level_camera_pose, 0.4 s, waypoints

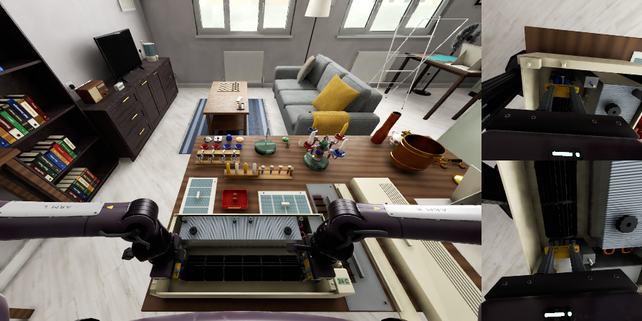R 228 633 137, 0 100 0, 0 0 100, 29. L -216 632 137, 0 100 0, 0 0 100, 29. Base. Head 0 45. Camera 754, 0 71 70, 100 0 0
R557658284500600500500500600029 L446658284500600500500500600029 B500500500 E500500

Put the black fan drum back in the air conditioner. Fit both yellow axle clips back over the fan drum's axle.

R557659284500600500499500600000 L446659285500600500500500600000 E501500
